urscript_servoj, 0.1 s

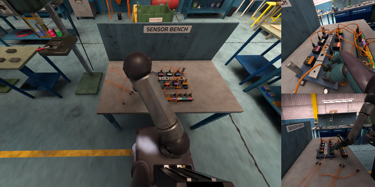R joints -38 49 -15 109 93 -41 36, 583 70 85, 74 5 -67, 1 -100 -6, 2, tips 14 34 125, 16 57 126, 6 45 62, -10 43 56, -22 42 50. Torso joints 751. Base. Head 0 57. Camera 13 155 763, 54 0 -84, 0 -100 0
servoj([-0.6699, 0.8551, -0.2614, 1.9052, 1.6261, -0.7159, 0.6352])
rq_move(249)
set_thumb([0.014, 0.034, 0.125])
set_index([0.016, 0.057, 0.126])
set_middle([0.006, 0.045, 0.062])
set_ring([-0.010, 0.043, 0.056])
set_little([-0.022, 0.042, 0.050])
set_torso([0.751])
set_base([0.000, 0.000, 0.0000])
set_head([0.0000, 1.0002])

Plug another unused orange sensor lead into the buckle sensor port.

servoj([-0.6705, 0.8526, -0.2619, 1.9083, 1.6239, -0.7151, 0.6370])
rq_move(255)
set_thumb([0.016, 0.042, 0.121])
set_index([0.017, 0.051, 0.122])
set_middle([0.006, 0.044, 0.069])
set_ring([-0.010, 0.042, 0.059])
set_little([-0.021, 0.041, 0.053])
